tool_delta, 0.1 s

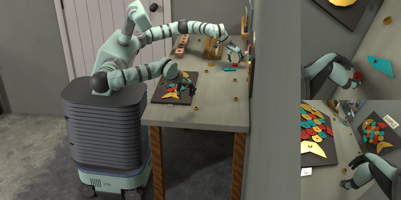R 112 815 1443, 0 100 0, 89 0 46, 44, tips 12 11 105, 18 68 105, 3 68 105. L 438 860 1907, 7 99 14, -91 0 42, 39, tips 13 -14 104, 17 -65 105, 4 -66 105. Base. Camera 897, -3 50 87, 100 6 0

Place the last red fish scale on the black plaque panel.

R500500500500500500501t500500500i500500500m500500500 L495499510499500496500t500500500i500501500m500500500 B500500500
